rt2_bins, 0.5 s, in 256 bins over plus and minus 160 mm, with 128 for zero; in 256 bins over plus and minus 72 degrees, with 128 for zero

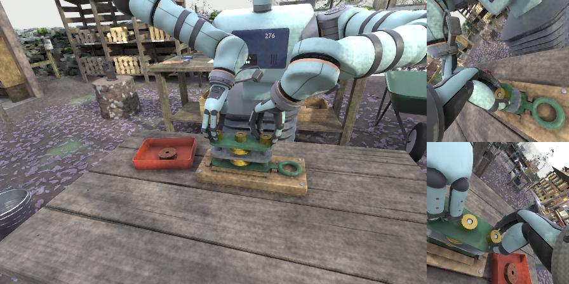R 467 -61 120, 0 0 -100, 96 -26 0, 24, tips 8 22 104, 19 58 105, 3 59 104. L 468 60 119, 0 0 -100, 60 80 0, 25, tips 16 -22 104, 18 -59 105, 4 -59 105. Base. Camera 932 80 377, -82 -27 -50, -28 96 -7

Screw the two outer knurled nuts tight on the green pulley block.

0 128 128 128 128 128 128 143 129 123 128 127 131 128 128 131 129 128 128 128 128 128 128 147 127 132 128 128 127 128 128 126 128 128 128 128
